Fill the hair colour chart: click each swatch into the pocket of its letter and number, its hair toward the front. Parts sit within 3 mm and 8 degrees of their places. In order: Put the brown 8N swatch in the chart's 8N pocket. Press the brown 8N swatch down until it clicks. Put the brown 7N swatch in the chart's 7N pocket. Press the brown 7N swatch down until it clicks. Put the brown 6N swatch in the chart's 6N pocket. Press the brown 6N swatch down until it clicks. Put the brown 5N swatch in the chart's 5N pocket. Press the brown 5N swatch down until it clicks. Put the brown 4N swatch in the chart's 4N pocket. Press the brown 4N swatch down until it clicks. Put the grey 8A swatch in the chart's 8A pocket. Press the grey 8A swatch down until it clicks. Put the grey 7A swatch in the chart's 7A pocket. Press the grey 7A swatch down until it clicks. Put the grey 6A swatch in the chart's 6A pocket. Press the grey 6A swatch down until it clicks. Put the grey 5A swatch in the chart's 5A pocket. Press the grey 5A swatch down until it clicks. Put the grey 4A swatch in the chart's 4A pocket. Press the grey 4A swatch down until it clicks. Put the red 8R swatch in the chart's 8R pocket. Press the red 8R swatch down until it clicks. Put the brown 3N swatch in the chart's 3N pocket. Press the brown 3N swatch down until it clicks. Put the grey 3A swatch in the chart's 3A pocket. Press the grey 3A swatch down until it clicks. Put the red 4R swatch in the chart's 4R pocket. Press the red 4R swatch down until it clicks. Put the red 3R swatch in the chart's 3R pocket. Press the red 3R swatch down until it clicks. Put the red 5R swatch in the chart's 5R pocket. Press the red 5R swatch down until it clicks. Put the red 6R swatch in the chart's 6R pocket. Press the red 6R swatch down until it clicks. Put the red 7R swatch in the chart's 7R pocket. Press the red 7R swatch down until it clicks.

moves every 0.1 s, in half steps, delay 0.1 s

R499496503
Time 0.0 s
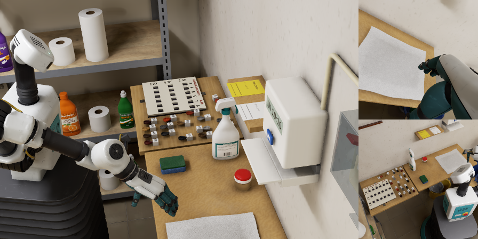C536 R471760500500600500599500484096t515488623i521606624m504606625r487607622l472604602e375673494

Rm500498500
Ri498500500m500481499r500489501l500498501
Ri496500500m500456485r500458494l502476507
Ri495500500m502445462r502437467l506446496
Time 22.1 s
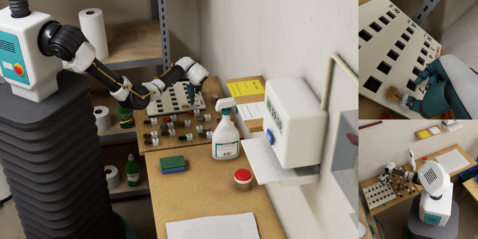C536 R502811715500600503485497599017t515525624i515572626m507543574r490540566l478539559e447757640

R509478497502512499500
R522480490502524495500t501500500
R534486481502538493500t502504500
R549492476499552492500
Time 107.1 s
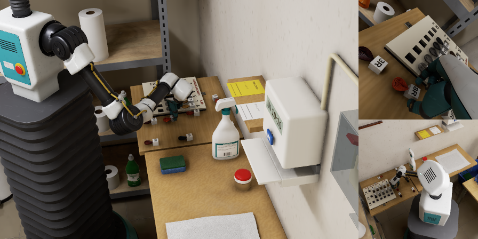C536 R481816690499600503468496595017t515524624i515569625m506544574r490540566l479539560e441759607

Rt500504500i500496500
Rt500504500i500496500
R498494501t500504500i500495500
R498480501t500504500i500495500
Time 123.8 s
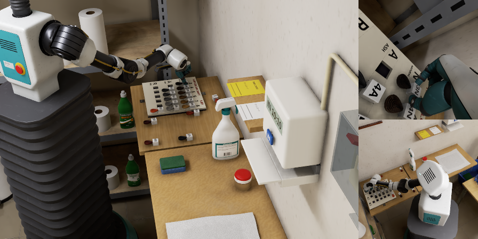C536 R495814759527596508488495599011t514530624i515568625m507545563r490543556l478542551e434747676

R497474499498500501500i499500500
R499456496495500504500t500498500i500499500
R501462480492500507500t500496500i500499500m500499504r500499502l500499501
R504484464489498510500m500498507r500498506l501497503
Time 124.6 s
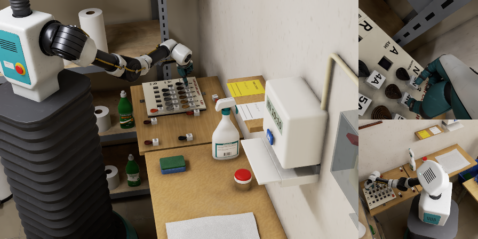C536 R496811754518598499487504599016t514525624i515568624m507543570r490539562l479539557e438744677

R493542488496500501500l500500502
R494540483i500504502m500500502r500500502
Rt501499501i499506503m499501502r500501501l500500501
Ri500507503r500501501
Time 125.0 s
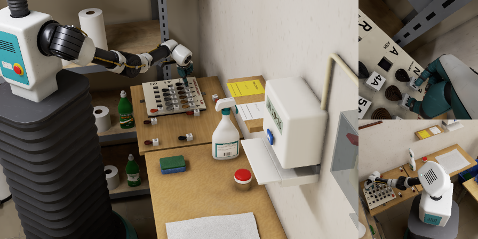C536 R496811754519598500486502599014t514525624i515565623m507543573r490539565l478539559e439742678

Rr500501501
Ri499509503
R493542486t501498500i499510503
R493546486t501497500
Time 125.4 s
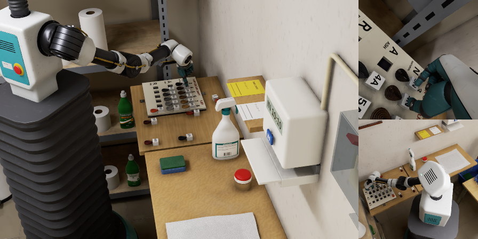C536 R496811754519598500486502599014t514526624i516565624m506543573r490540566l478539559e439742678

R493548486i499511503
R492548484t502497501i499513503
Ri499514503
Ri499515503
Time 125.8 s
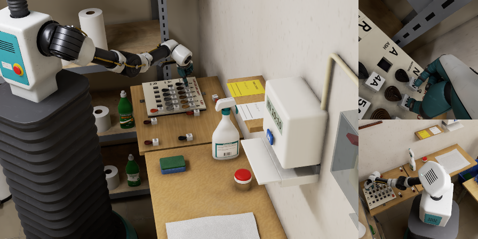C536 R496811754519598501486502599014t514525624i516565624m506543573r490540566l478539559e439742678

Ri499516503
R492544484t503494501i499520503
R495518487t503493500i499521502
R497492491t502493500i499522502
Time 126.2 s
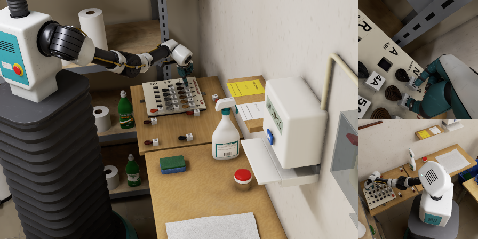C536 R496811753518598500486502599020t517521625i515569626m506543574r490540566l478539559e439743677

R498482494t499498500i499520501m500500501
R499478492t498502500
R500478472i500492499
R502482448i501486499
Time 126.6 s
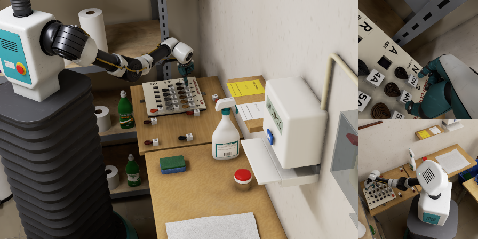C536 R497808751517598497486505599030t515520625i514586627m506543574r490540566l478539559e438747674

R506484430i501487499
R510486422
R513486414i500497499
R513484408
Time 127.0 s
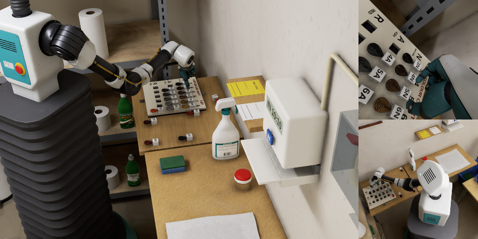C536 R499806735518598497487505599023t515521625i515573626m506543574r490540566l478539559e438756660

R513482397
R511482398
R509486420
R504490452
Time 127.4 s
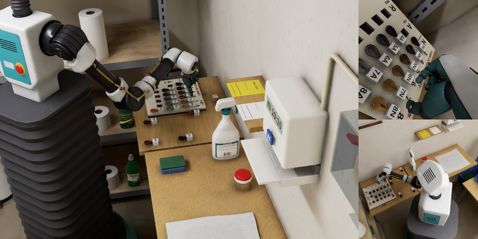C536 R502803716518598497487505599022t515521625i515573625m506543574r490540566l478539559e442760640

R501494480
hold
hold
hold
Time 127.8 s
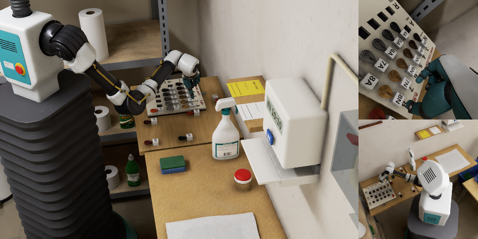C536 R502802714518598497487505599022t515521625i515573625m506543574r490540566l478539559e442760637

R497496499
B499504498
B498515493
B497529488
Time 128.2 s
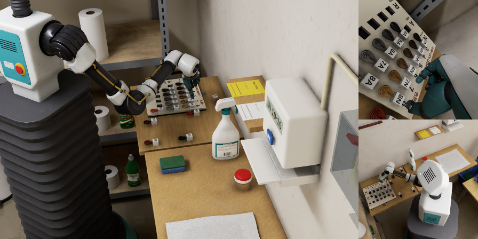C536 R502803713517598497487505599022t515521625i515573625m506543574r490540566l478539559e440760637

B497536485
B497534486
B497522491
hold
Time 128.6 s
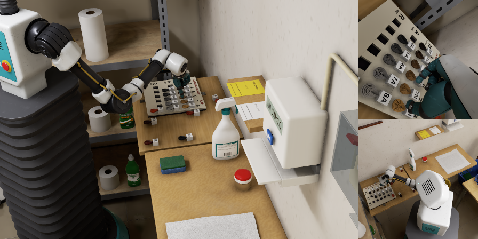C536 R489801715518598496491506599022t515521625i515573625m506543574r490540566l478539559e427760641

hold
hold
hold
hold
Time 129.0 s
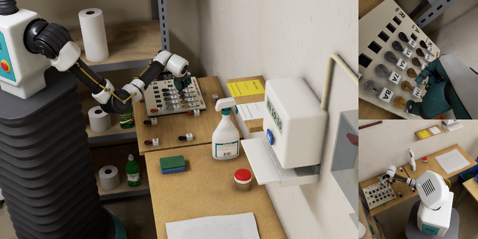C536 R493803713517598497491505599022t515521625i515573625m506543574r490540566l478539559e428760640

hold
hold
hold
hold
